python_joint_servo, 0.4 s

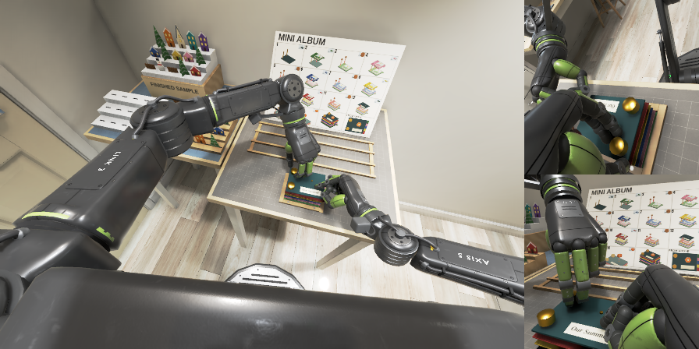R joints 28 70 -78 136 -39 -43 138, 378 -135 63, 38 65 -66, 91 -17 37, 0, tips 21 44 80, 17 48 124, 6 44 74, -10 40 66, -22 39 60. L joints 78 4 -85 61 114 -87 -89, 433 -65 72, 1 1 -100, 82 57 1, 24, tips 15 -27 124, 24 -67 126, 6 -66 125, -10 -40 62, -22 -40 56. Torso joints 391. Base. Head 5 57. Camera 92 3 547, 55 5 -84, 9 -100 0
right.servo_j([0.497, 1.219, -1.357, 2.369, -0.686, -0.746, 2.413])
right.gripper.move(0.000)
right.move_thumb(0.021, 0.044, 0.080)
right.move_index(0.017, 0.048, 0.124)
right.move_middle(0.006, 0.044, 0.074)
right.move_ring(-0.010, 0.040, 0.066)
right.move_little(-0.022, 0.039, 0.060)
left.servo_j([1.359, 0.062, -1.485, 1.072, 1.985, -1.516, -1.553])
left.gripper.move(0.024)
left.move_thumb(0.015, -0.027, 0.124)
left.move_index(0.024, -0.067, 0.126)
left.move_middle(0.006, -0.066, 0.125)
left.move_ring(-0.010, -0.040, 0.062)
left.move_little(-0.022, -0.040, 0.056)
torso.move(0.391)
base.move(0.000, 0.000, 0.000)
head.move(0.086, 0.987)

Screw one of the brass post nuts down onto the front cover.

right.servo_j([0.494, 1.218, -1.358, 2.361, -0.687, -0.743, 2.417])
right.move_index(0.016, 0.048, 0.125)
left.servo_j([1.374, 0.336, -1.561, 1.544, 1.748, -0.958, -0.633])
left.gripper.move(0.025)
left.move_middle(0.006, -0.067, 0.125)
left.move_ring(-0.009, -0.040, 0.065)
left.move_little(-0.021, -0.039, 0.059)
